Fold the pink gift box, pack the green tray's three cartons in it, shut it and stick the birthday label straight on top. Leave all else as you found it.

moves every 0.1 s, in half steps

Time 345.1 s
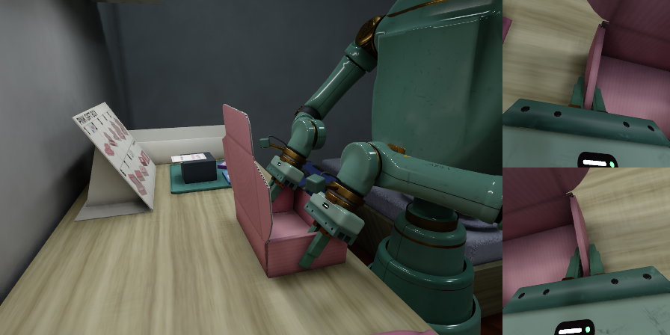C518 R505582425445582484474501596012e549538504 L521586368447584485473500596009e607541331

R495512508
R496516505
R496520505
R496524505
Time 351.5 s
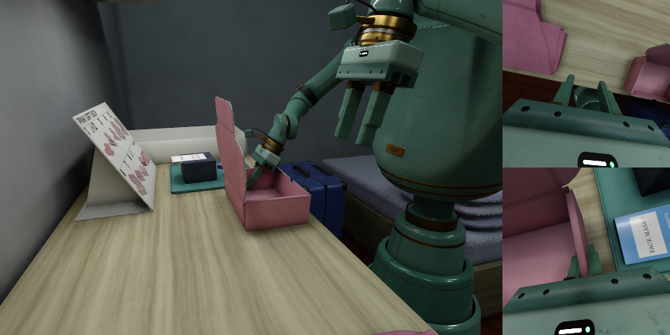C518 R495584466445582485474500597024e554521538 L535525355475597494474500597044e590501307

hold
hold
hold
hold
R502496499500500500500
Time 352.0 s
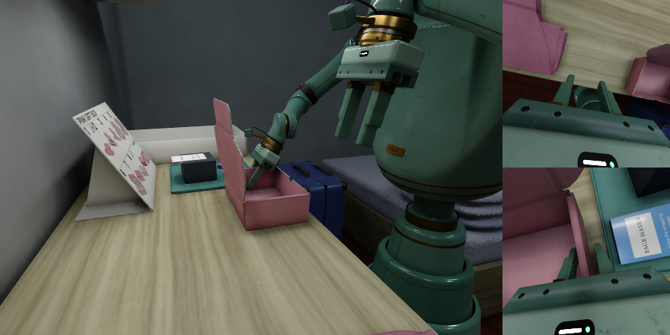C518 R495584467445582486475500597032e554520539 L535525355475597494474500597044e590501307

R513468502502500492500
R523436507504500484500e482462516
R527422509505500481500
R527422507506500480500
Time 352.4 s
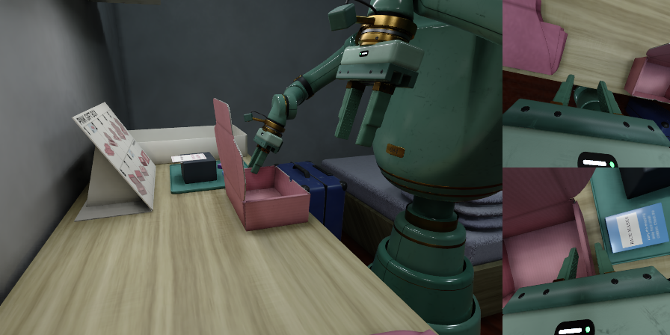C518 R500570469455588488475500597032e551514542 L535525355475597494474500597044e590501306

R520418502506500482500
R513416499505500485500
R510416497503500486500
R509416495503500486500
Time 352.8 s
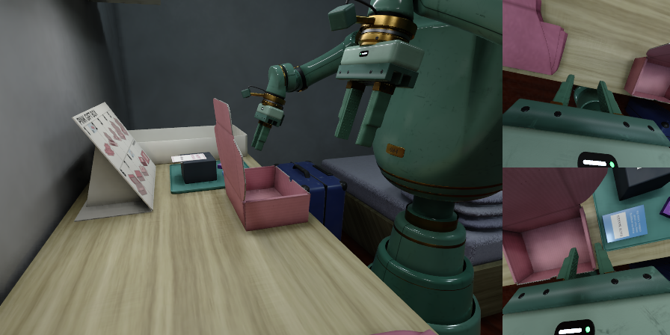C518 R503552469465593490475500597032e546506542 L535525355475597494474500597044e590501306

R509414495504500488500
R509414495504500488500
R509414495504500488500
R507422496503500489500
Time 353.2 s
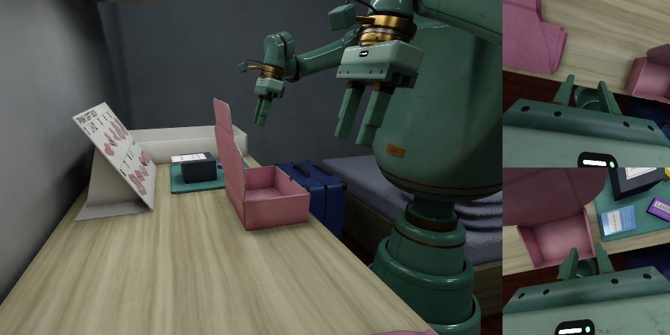C518 R505533468472596493475500597032e540497540 L535525355475597494474500597044e590501306

R505450497502500492500
hold
hold
hold
R500498500
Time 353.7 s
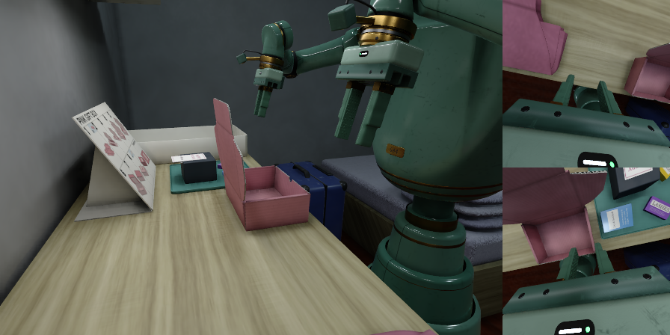C518 R505529467475597493475500597032e538493539 L535525355475597494474500597044e590501306

hold
B500497500
B500488500
B500476500
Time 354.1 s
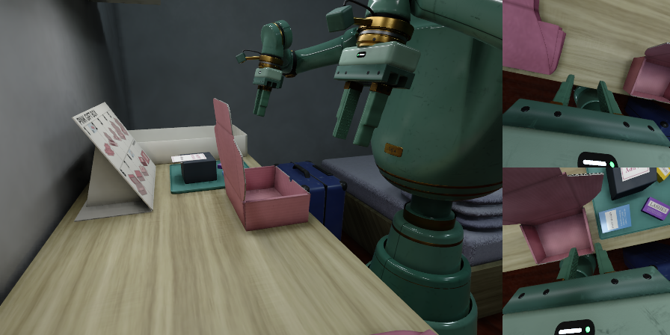C518 R504529470475597494475500597032e537493541 L534525358475597494474499597044e590501309

B500466500
B500459500
B500455501
B500455501
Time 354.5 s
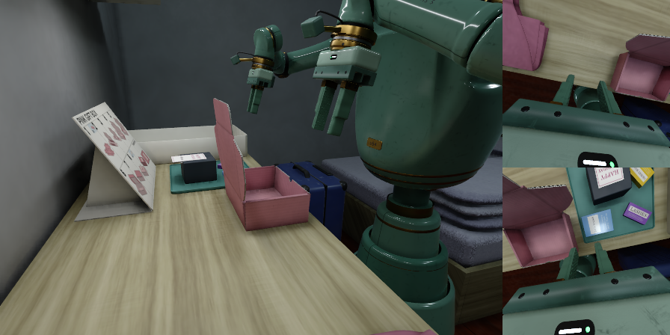C518 R499529489475597493474500597032e532493558 L530525377475597494474500597044e585501325

B500458500
B500466500
B500476500
B500488500
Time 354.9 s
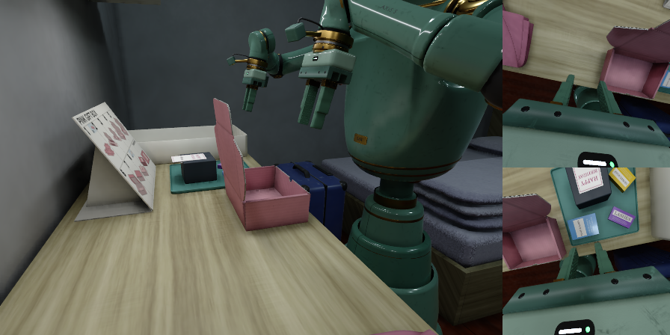C518 R496529502475597493474500597032e529493572 L526525390475597493474500597044e582501340

hold
hold
hold
hold
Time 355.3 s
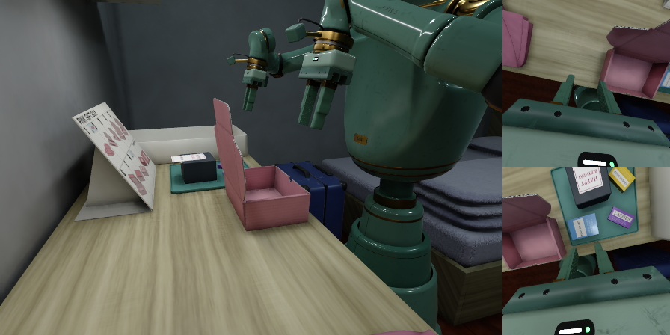C518 R496529502475597493474500597032e528493573 L526525389475597494474500597044e581501341

hold
hold
hold
R500506500 L500506500e502488492
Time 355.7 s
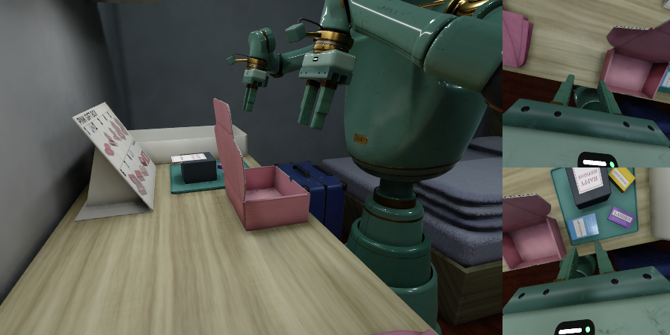C518 R496529501475597493474500597032e528493573 L526525389475597494474500597044e581501341

R500518500e496502505 L500518500e504472479
R500532500e492508507 L500532500e502474476
R500544500e491524505 L500544500502500499500e501492478
R500552500e493534504 L500550500e500508484
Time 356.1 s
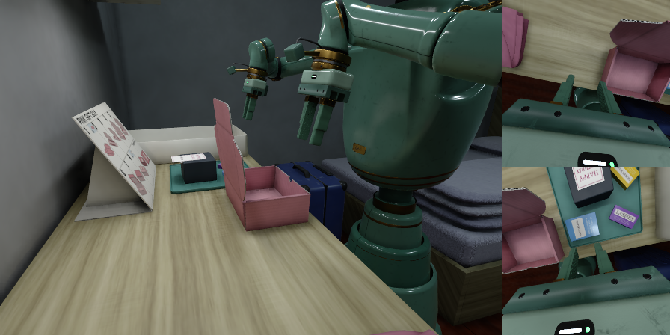C518 R496538501475597494474500597032e527496574 L526534389476597494474500597044e582498336

R500552500499500498500e493536504 L500550500e499516487
R501548502e492536502 L500548500e497522490
R500540500e492536502 L500542500e495524491
R500538500e491534501 L502538499e495524491
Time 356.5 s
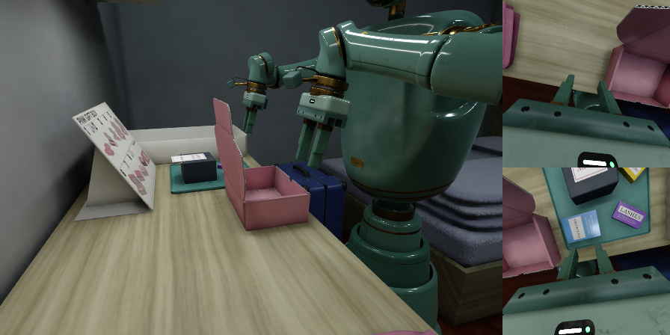C518 R495548501476597493474500597032e525504575 L526545389476597494474500597044e581502334

R503540501e491534501 L503540501e493526492
R503540501e491536501 L501540502e491526494
R500538500e491536501 L500538500e493526492
R500536500e489532502 L502536499e493524492
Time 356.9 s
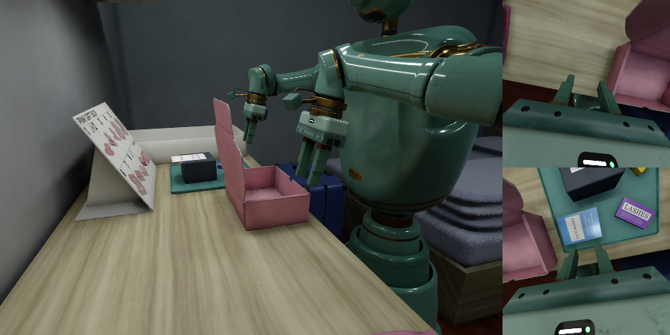C518 R496558501476597493474500597032e524512575 L526554389476597494474500597044e579508332

R503532501e489532502 L503532501e490522492
R503522501501500502500e489528502 L501522502e491516494
Re494512501 L501510502e495502496
L503500501
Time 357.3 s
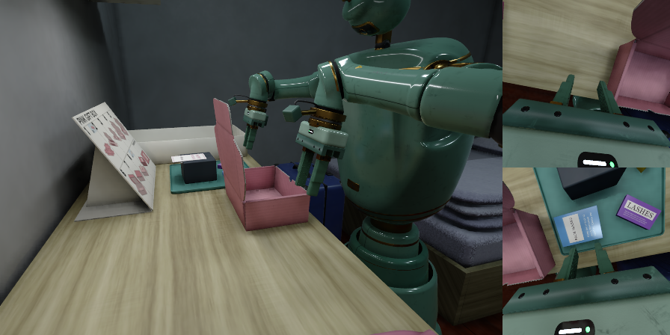C518 R496561501475597493474500597032e522517576 L526558389476597494474500597044e578511331

hold
hold
L500502500
R500502500500500500540
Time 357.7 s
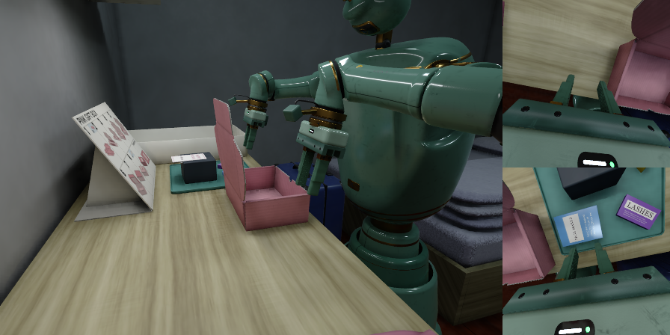C518 R496562501475597494474500597032e522517576 L526558389476597494474500597044e578511331

R500494500500494500540
R498484497499484498540
R494482494501470497532
R490486492501456497500
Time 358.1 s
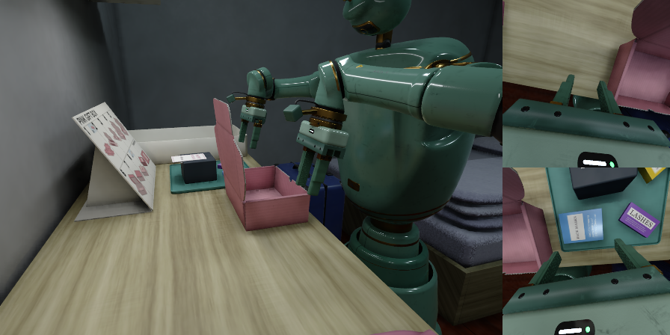C518 R495559500478597490458500591100e522517576 L526558389476597494474500597044e578511331

R487490489501440497500
R484494489502426496500
R483496487504416495500
R480500486505406497500
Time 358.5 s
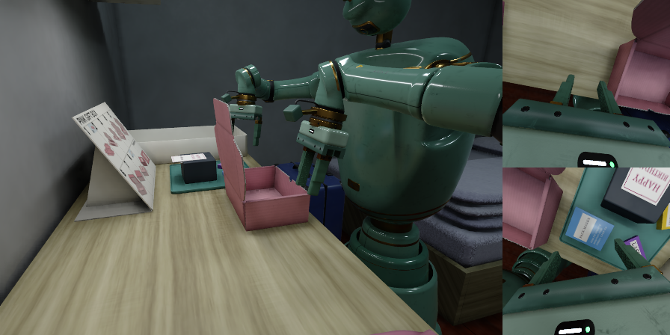C518 R491558498490598483414500552100e521519574 L526558389476597494474500597044e578511331

R481504488503406498500
R482506490504412500500
R483508492505426501500
R487510494505440501500
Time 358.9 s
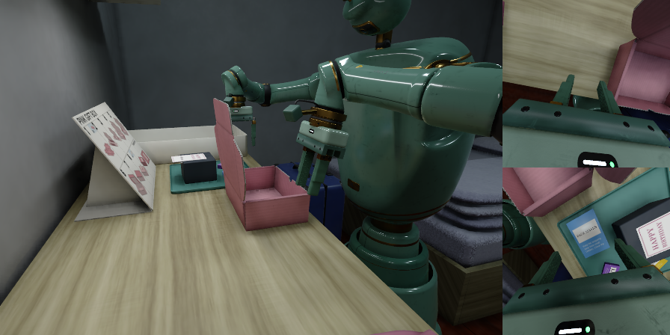C518 R487559496502599484400500492100e516522569 L526558389476597494474500597044e578511331

R491514496503456501500
R495520499501472502500
R497516499501484502500
hold
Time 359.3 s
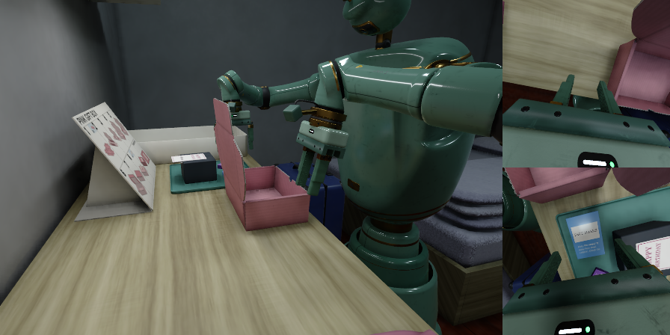C518 R486563495504599486404500472100e515525566 L526558389476597494474500597044e578511331

hold
hold
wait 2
R501496502
hold
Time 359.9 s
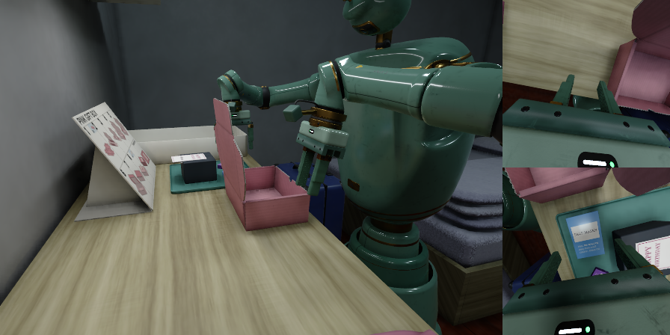C518 R486562495504599486404500472100e515525566 L526558389476597494474500597044e578511331

hold
R506526499
R512552497
R510562497
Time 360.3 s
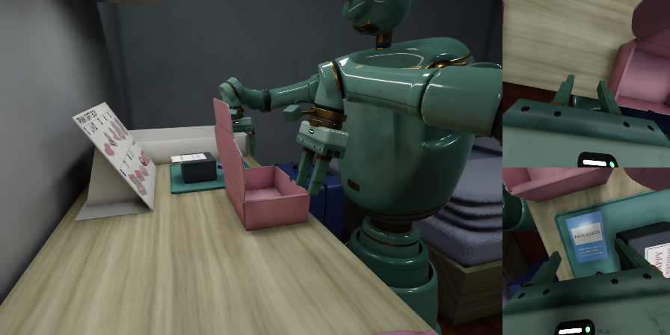C518 R487570495504599487404500472100e516528566 L526558389476597494474500597044e578511331

R502560499
R501560502e513540499
R503558501
R502548499
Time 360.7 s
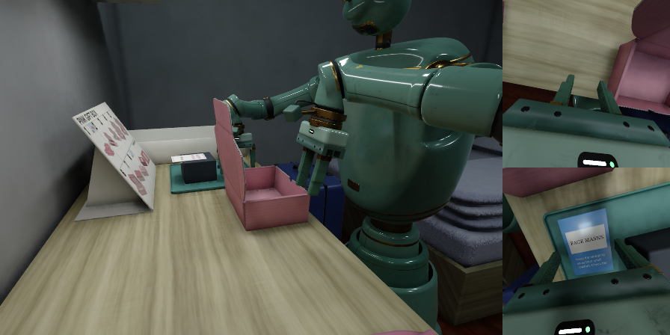C518 R487583495505599486404501472100e518536566 L526558389476597494474500597044e578511331

R500532500
R503520501
R501510502
hold
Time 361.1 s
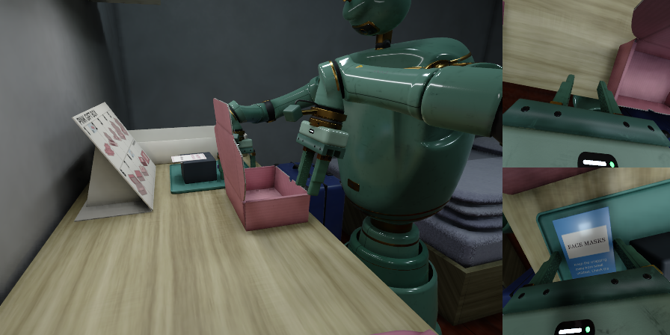C518 R487587495504599486404500472100e519539566 L526558389476597494474500597044e578511331

hold
hold
R500500500500502500479
hold
R502500499500500500500
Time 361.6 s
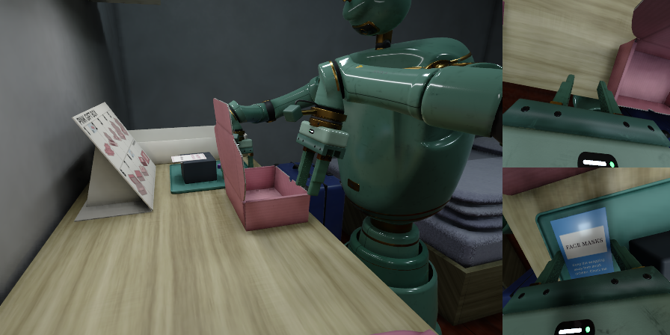C518 R487587495504599486404500473084e519539566 L526558389476597494474500597044e578511331

hold
hold
R501500502500500500494
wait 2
R500478500
R500436500
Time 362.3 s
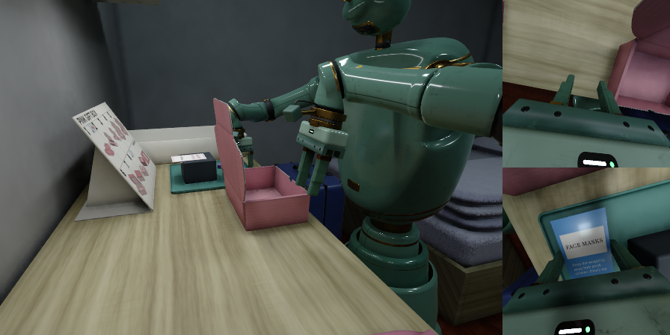C518 R487583495504599486404500473083e519538566 L526558389476597494474500597044e578511331

R500404500
R502394499
R500418500
R500460500
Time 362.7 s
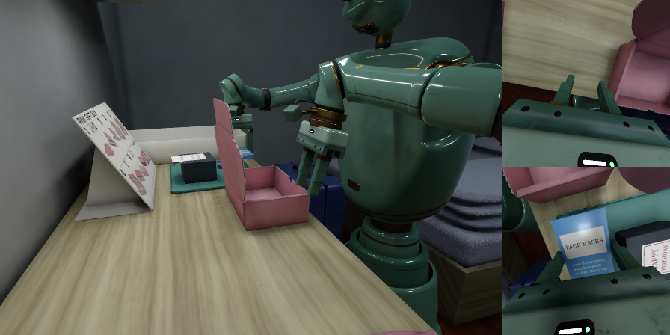C518 R487564495503599486404500473083e515527566 L526558389476597494474500597044e578511331

hold
hold
R512488486
R525476468
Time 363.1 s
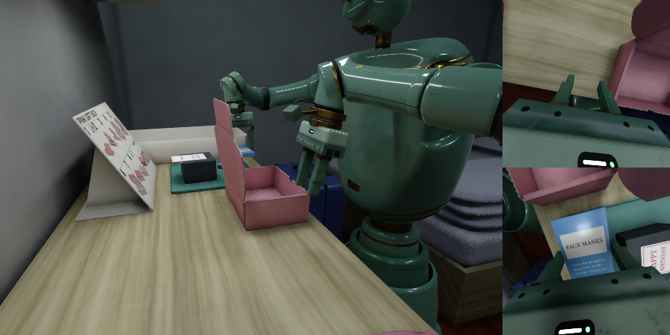C518 R489563493504599486404500473083e514526566 L526558389476597494474500597044e578511331

R539476441
R550486416
R550492390e452502410
R541498375500502500500e452506386
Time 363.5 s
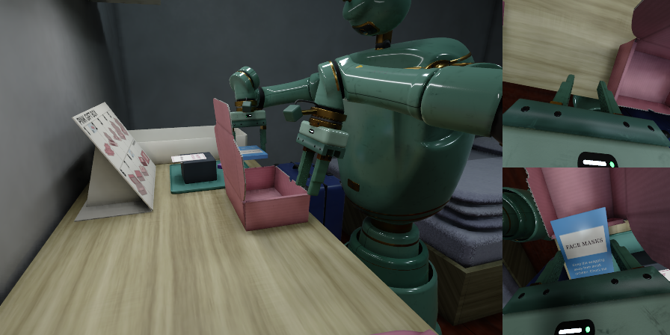C518 R498560472504599487404500473083e506524552 L526558389476597494474500597044e578511331

R533504377
R526510393 L502500499501500502500
R516518422
R509528450 L501498502
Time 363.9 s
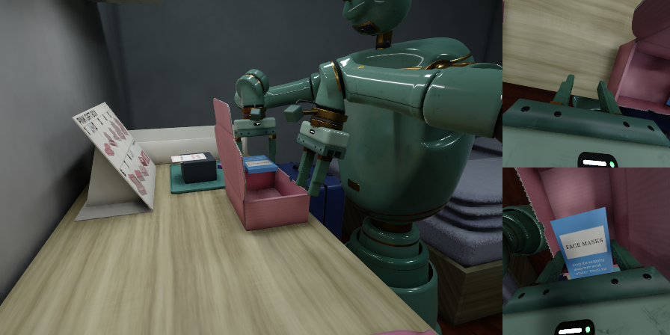C518 R503563451504599487403500474083e500525530 L526558389475597494474499597044e578511330

R504548476
R501570495e516560500
R501578502e522568505
R501576502
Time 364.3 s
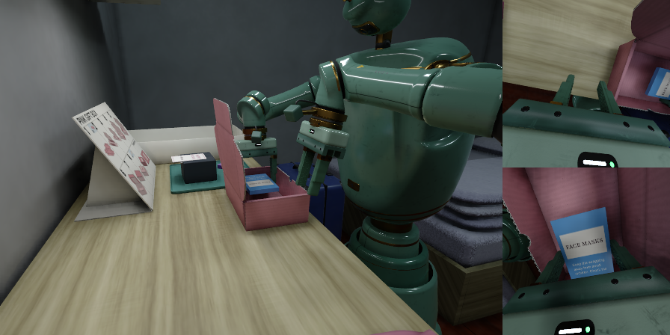C518 R503579449504599486404500474083e503537528 L526558389475597494474499597044e578511331

R501558502
R501536502
R499520503
R498510501
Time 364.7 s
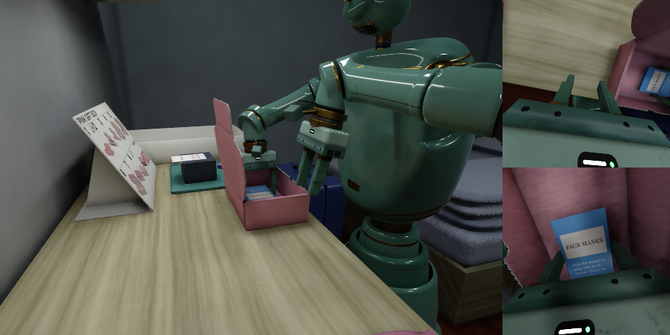C518 R503586450503599486403500474083e506543528 L526558389475597494474499597044e578511330

hold
hold
hold
R501500502500500500514
R501500502500500500511
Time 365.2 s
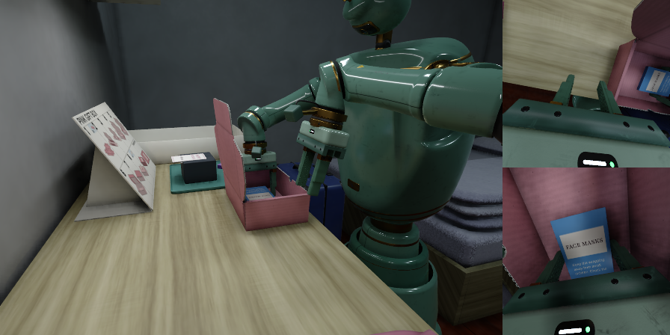C518 R503587450504599486403500474095e506544528 L526558389475597494474499597044e578511330

hold
hold
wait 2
R502476499
R500438500
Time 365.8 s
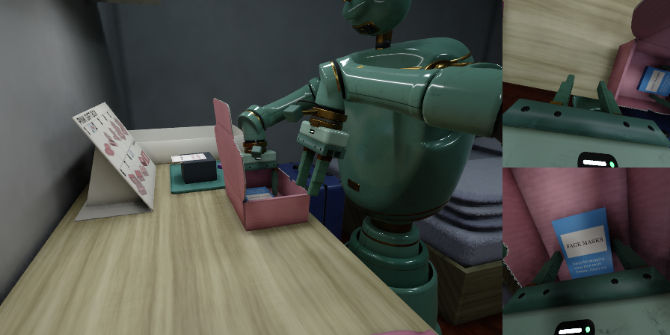C518 R503585450504599486403500474094e505542528 L526558389475597494474499597044e578511331

R500412500
R500404500
R500422507502504499516e484446500
R497452518502512499500e494468513
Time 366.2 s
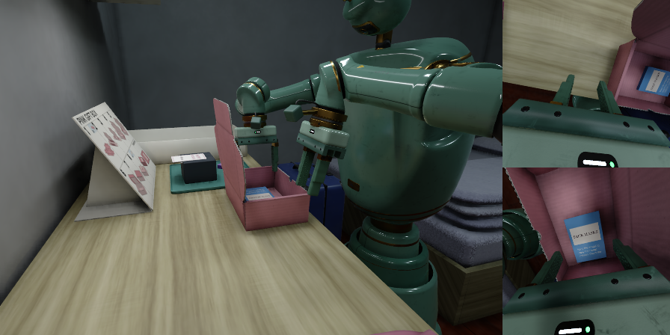C518 R503566450503599486403500475094e501529528 L526558389475597494474499597044e578511331

R494476529499522498500e499478529
R492486540499530498500e502480541
R489488551502538499500e506482552
R486488565502548499500
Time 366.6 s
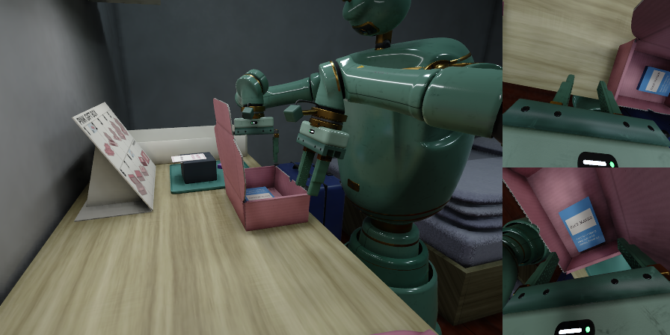C518 R501562459501599486400500498110e501524537 L526558389475597494474499597044e578511330

R482490581500560500500
R475492597500572500500
R470492609502580499500
R463492621503588498500
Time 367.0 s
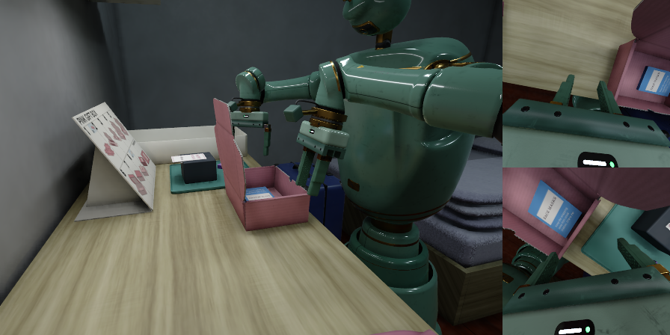C518 R496560480493599487413500550110e508518558 L526558389475597494474499597044e578511330

R458494624502592499500
R455494626503596501500
R453496620503590498500
R453498611502584499500
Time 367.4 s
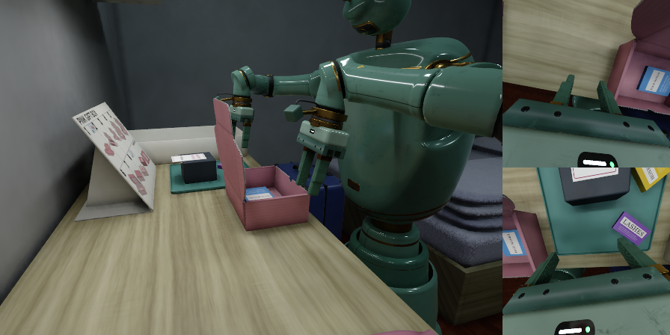C518 R486559507487599495467501594110e521513576 L526558389475597494474499597044e578511330

R455500600503576501500
R461502587503566501500
R468504571502554499500
R475506555502542499500
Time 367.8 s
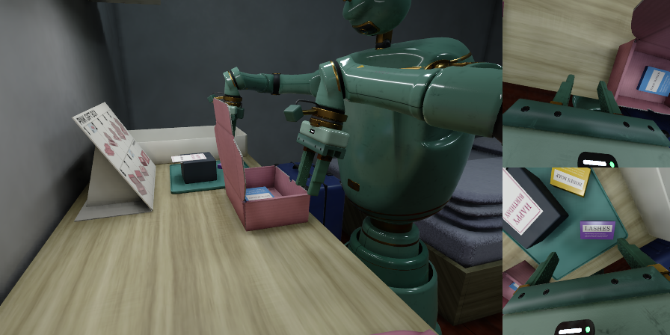C518 R478560526487599502518501598110e529511582 L526558389475597494474499597044e578511330

R480510540503532501500
R485514533501524502500
R492512521501514502500
hold
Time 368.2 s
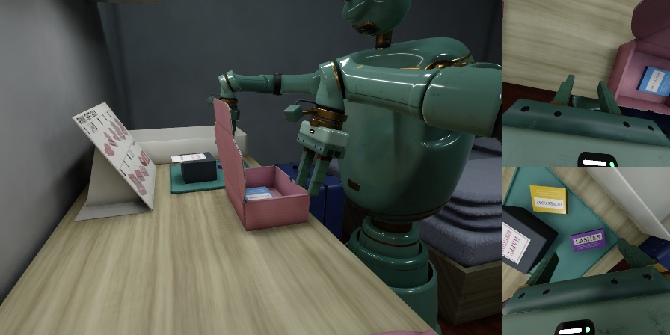C518 R474562534487599505536500593110e531512584 L526558389475597494474499597044e578511331

R500500500500502500500
hold
hold
R508524498
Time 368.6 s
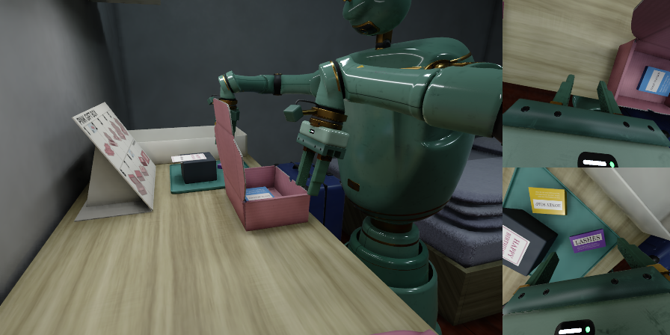C518 R474563534487599505537500593110e530512584 L526558389475597494474499597044e578511331

R515548493
R511558495
R506560499
R504560500
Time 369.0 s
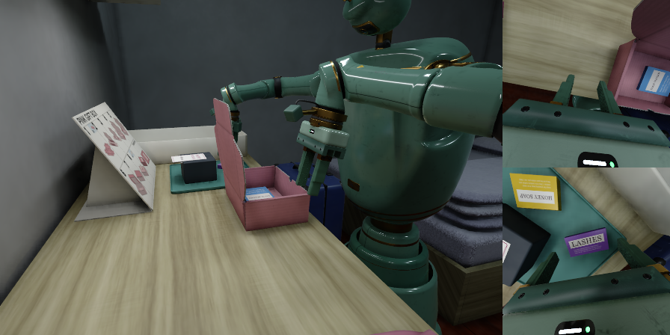C518 R476575533487599505537500593110e531515584 L526558389475597494474499597044e578511331

R503560501
R500548500
R500532500
R503518501
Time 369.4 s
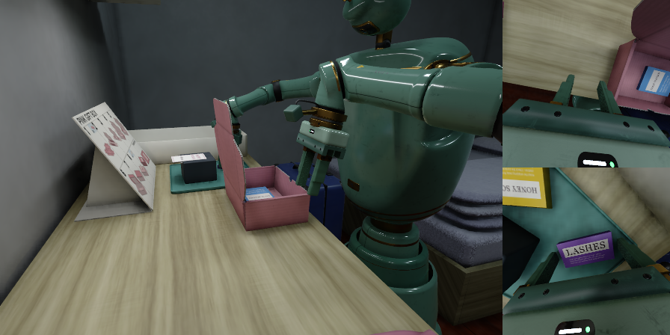C518 R476586533488599505537500593110e530519583 L526558389475597494474499597044e578511331

R503510501
hold
hold
R500500500500500500479
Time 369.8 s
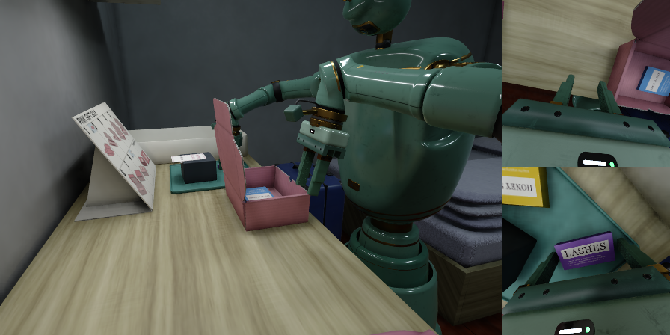C518 R476587533487599505537500593110e530519583 L526558389475597494474499597044e578511331

hold
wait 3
R500500500500500500495
hold
hold
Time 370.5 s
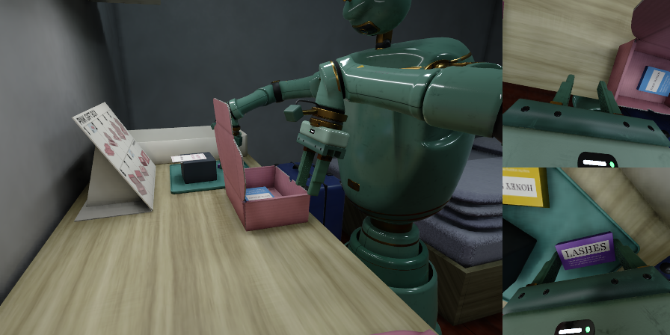C518 R476587533488599505537500593093e530519583 L526558389475597494474499597044e578511331

R500492500
R500456500
R500416500
R502396499
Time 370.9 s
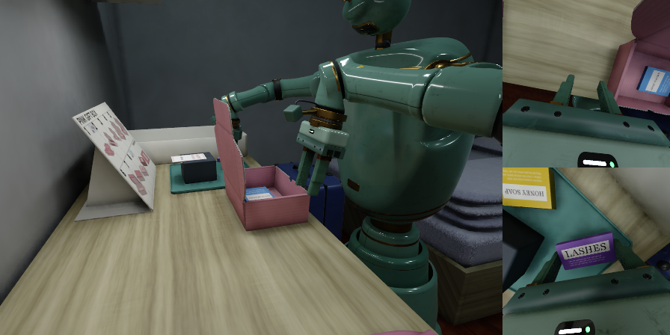C518 R476578533487599505537500593093e531516584 L526558389475597494474499597044e578511331

R502402499
R500438500
hold
hold
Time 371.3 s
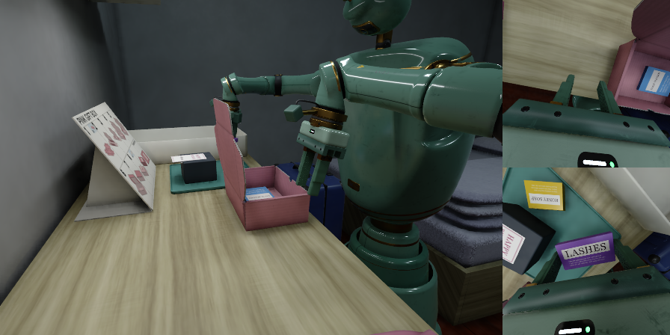C518 R476564533487599505537500593093e531513584 L526558389475597494474499597044e578511331

R500498500
R502496499500498500500
R505492490500492500500
R510486478500488500500
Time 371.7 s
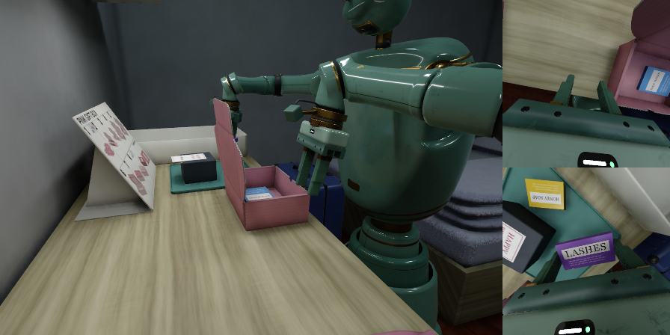C518 R477564532487599505534500594093e531513584 L526558389475597494474499597044e578511331

R514486468500482500500
R517488462500476500500
R522490452498470501500
R526492439498464501500
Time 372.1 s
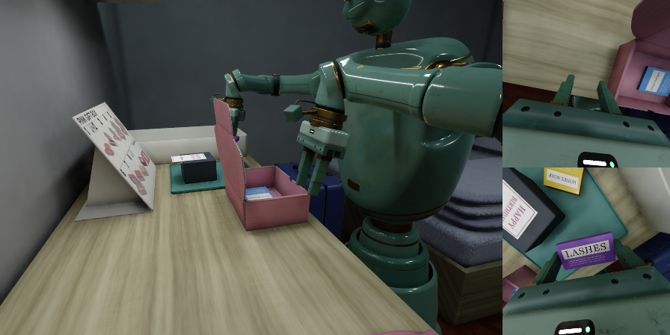C518 R480561523486599502517500599093e528513582 L526558389475597494474499597044e578511331

R532494425500454500500
R536494413499446498500
R541494398499438498500
R544496387498432501500
